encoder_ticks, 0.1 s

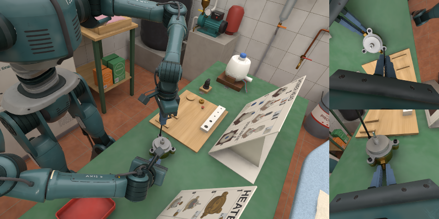R joints 49 23 -68 63 -71 59 -83, 496 -10 18, -10 79 -60, 99 13 0, 11. L joints 88 27 -102 96 -93 78 -66, 458 90 125, 0 1 -100, -71 70 0, 4. Torso joints 457. Base. Camera 640 -383 652, -26 68 -68, 88 46 12
2603,2310,1279,2763,1245,2716,1100,11,3051,2360,890,3141,985,2936,1301,4,457,0,0,2048

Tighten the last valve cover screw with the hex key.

2603,2310,1279,2763,1245,2717,1099,0,3053,2363,887,3148,980,2934,1108,0,457,0,0,2048
